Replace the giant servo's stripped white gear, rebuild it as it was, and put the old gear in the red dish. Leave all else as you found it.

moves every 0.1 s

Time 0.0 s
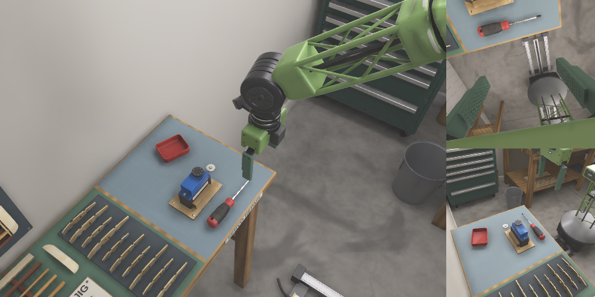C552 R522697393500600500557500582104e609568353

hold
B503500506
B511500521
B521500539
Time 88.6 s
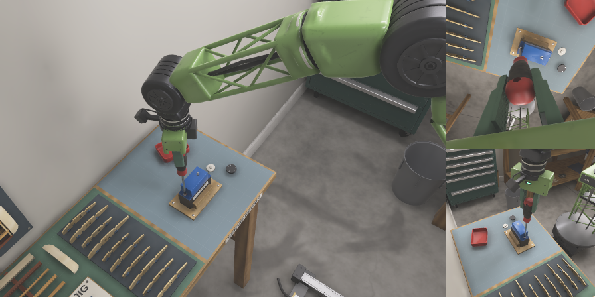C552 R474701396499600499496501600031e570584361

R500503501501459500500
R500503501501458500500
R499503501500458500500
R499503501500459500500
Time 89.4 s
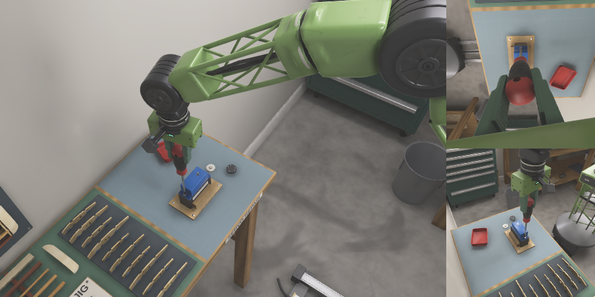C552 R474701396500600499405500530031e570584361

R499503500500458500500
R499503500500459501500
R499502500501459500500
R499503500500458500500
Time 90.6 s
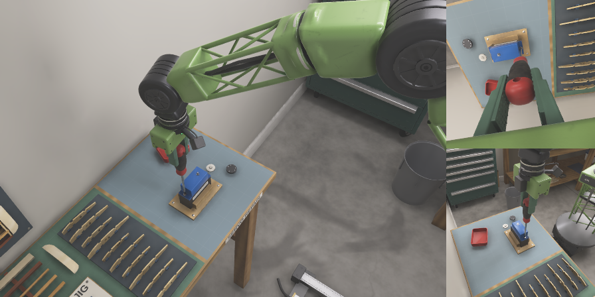C552 R473701396500600500448500415031e569584361

R499500500
R499499500500502500500
R500498500500516500500
R501498500501532501500
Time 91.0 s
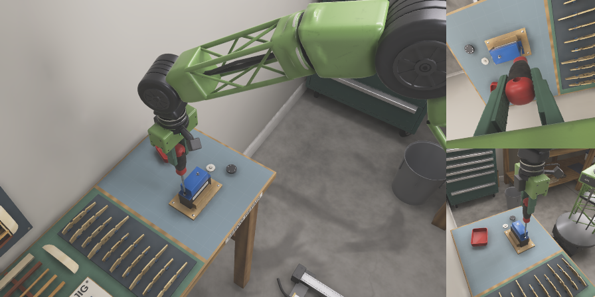C552 R473700396501600500434500425031e569585361

R501499500501539501500
R500500500500540500500
R500500500499540500500
R500500500500540500500
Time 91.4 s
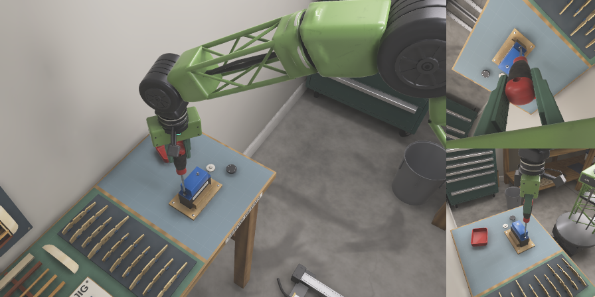C552 R473700396500600499403500476031e570584361

R501500500500541500500
R501500500500541500500
R501500500500540500500
R500500500500540500500
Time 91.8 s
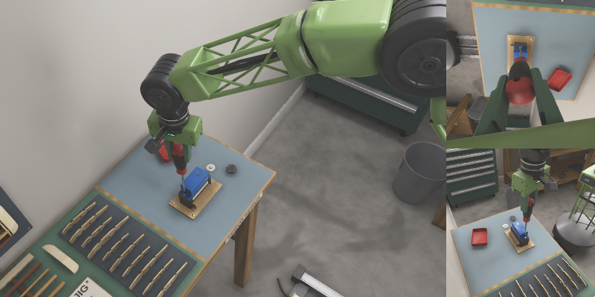C552 R474700396500600500404500529031e570584361

R500500500500540500500
R500500500500540500500
R501500500500540500500
R500500499500541500500
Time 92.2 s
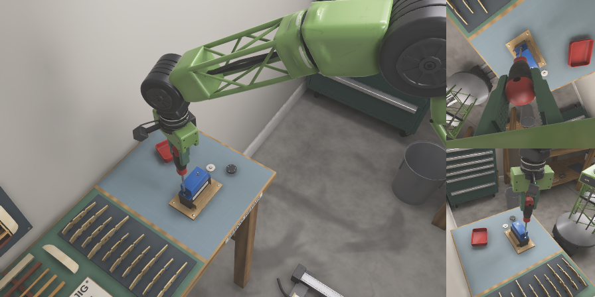C552 R474700396500600499444500583031e570584361

R500500499500541500500
R500500499500540500500
R500500500500540500500
R500499500500540500500
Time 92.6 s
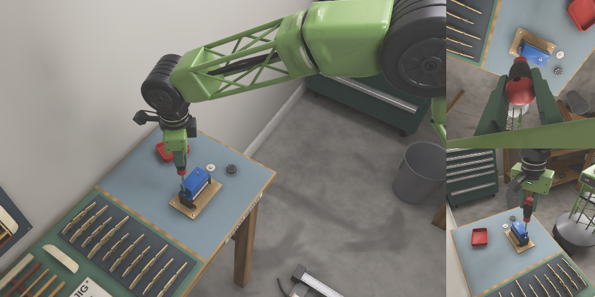C552 R474700396500600500502500600031e570583361

R500500499500540500500
R500500499500541500500
R500500500500541500500
R500500500500540500500
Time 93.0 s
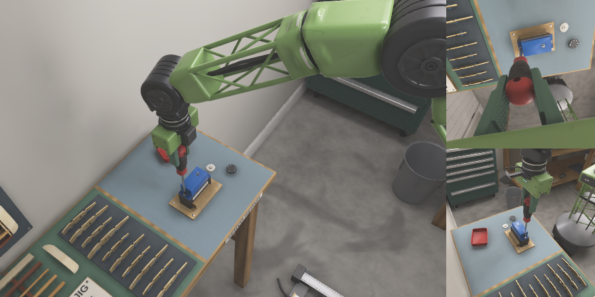C552 R474700395500600500560500580031e570583361

R500500499500540500500
R499500499500540500500
R499500500500540500500
R500500500500541500500
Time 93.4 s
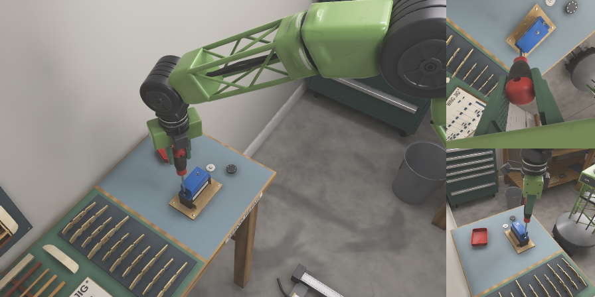C552 R473701395500600500595500532031e570584360

R500499500500541500500
R499499500500540500500
R499500500500540500500
R499500500500540500500
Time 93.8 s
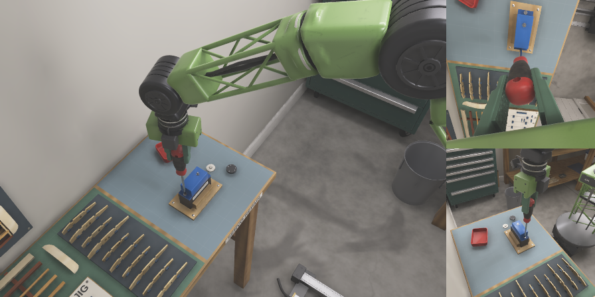C552 R473700395500600500596500471031e570584360

R500500500500539500500
R500502501500527500500
R500503500
R500503500500488500500
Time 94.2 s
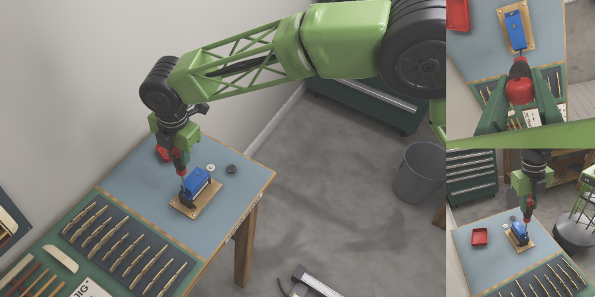C552 R473701395500600500583500445031e570584361

R500503500500470500500
R500503500500461500500
R501503500500459500500
R501503500500458500500
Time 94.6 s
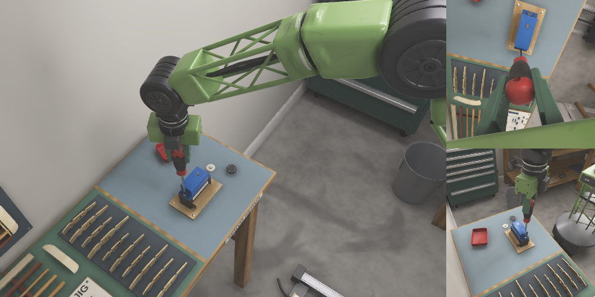C552 R473701395500600500600500490031e570584360

R501503500500458500500
R500503500500459500500
R500503500501459500500
R500503500501458500500
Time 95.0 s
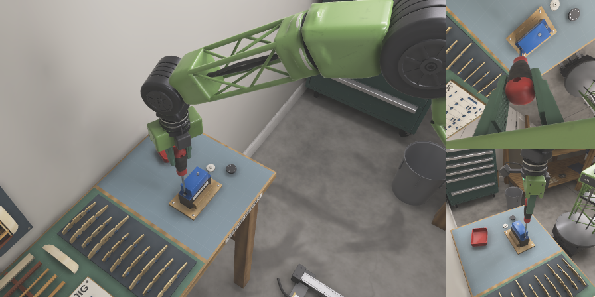C552 R474701395499600500583500556031e570584360

R500503501500458500500
R500503501500458500500
R500503501500459500500
R500503501501459500500
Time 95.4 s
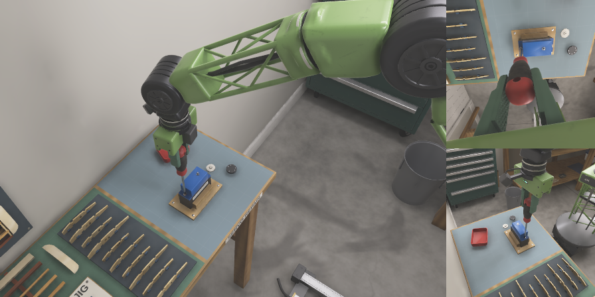C552 R474701395500600500536500593031e570584361

R500503501501458500500
R500503501500458500500
R500503501500458500500
R500503501501458500500
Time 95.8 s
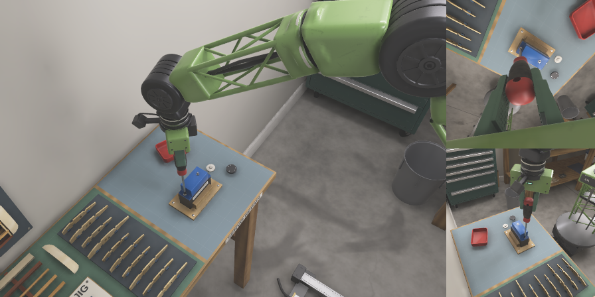C552 R474701396500600499475501597031e570584361

R500503500501459500500
R499503501501459500500
R499503501500458500500
R499503501500458500500
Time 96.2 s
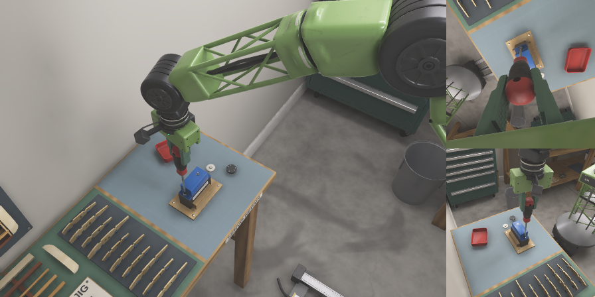C552 R474701396500600499429501570031e570584361

R499503500501458500500
R499503500501459501500
R499503500500459501500
R499503501500458500500
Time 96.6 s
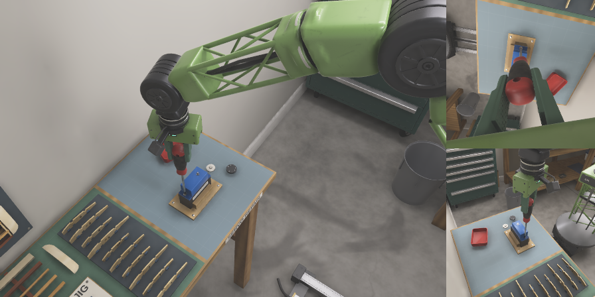C552 R474701396500600499400500509031e570584361

R499503500500458500500
R499503500500458500500
R499503500500459501500
R499503499500459500500
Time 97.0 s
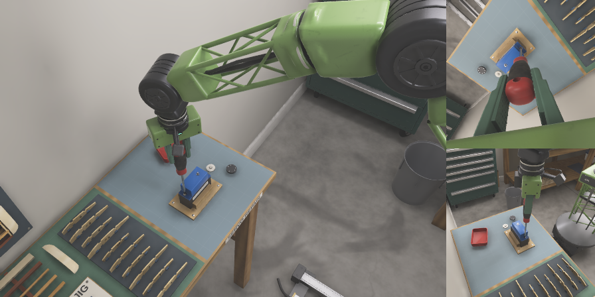C552 R473701396501600499413500451031e569584361

R499503499500458500500
R499503499500458500500
R500503500500469501500
R500503500500486501500
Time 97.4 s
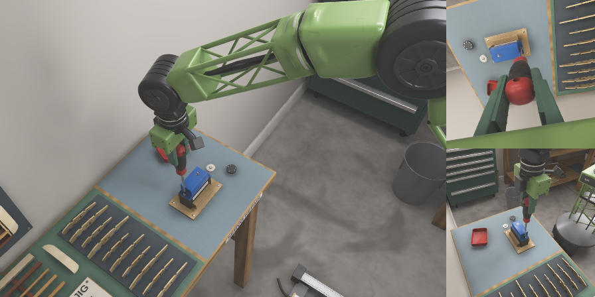C552 R473701396501600500446500416031e569585361

R500503500500496500500
hold
hold
R500501500
R500499500
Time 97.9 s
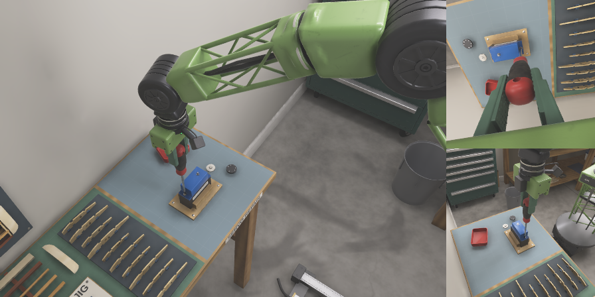C552 R473701396501600500448500415031e569585361

R500498500500510500500
R500498500500527500500
R500499500500537500500
R501500500500540500500
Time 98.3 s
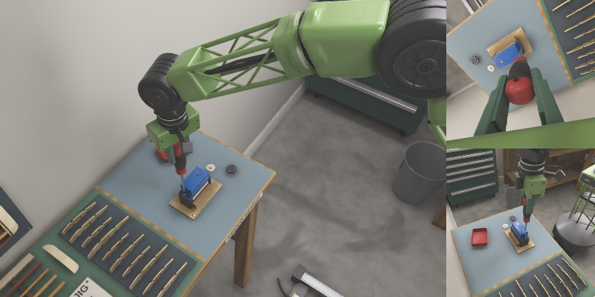C552 R473700396501600499418500443031e569584361

R501500500500540500500
R501500500500540500500
R500500500500540500500
R500499500500540500500
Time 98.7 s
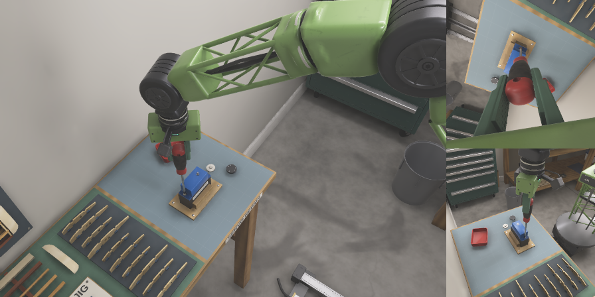C552 R473700396500600499400500500031e570584361

R500500500500540500500
R501500500500541500500
R501500500500541500500
R501500500500540500500
